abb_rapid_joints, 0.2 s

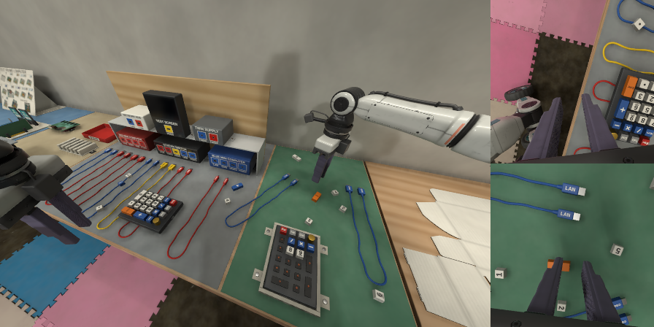R joints 94 50 -94 80 93 -90 -4, 532 -329 78, -1 0 -100, 57 -82 -1, 28. L joints 91 70 -79 114 -85 101 -51, 398 336 126, 0 0 -100, 100 -9 0, 29. Torso joints 295. Base. Head -8 39. Camera 155 -12 475, 77 -11 -63, -14 -99 0
T_ROB_R: MoveAbsJ [94.3,49.7,-93.7,80.4,93.1,-90.4,-4.2], vmax, fine, tool0;
T_ROB_R: g_MoveTo 28.5;
T_ROB_L: MoveAbsJ [91.3,70.4,-79.1,113.9,-84.6,100.8,-50.9], vmax, fine, tool0;
T_ROB_L: g_MoveTo 29.0;
Set_torso [295.4];
Set_base [0.0,0.0,0.0];
Set_head [-8.3,39.1];

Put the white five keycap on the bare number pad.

T_ROB_R: MoveAbsJ [91.8,44.7,-93.3,64.3,91.9,-88.4,-9.4], vmax, fine, tool0;
Set_base [-0.1,0.0,0.0];
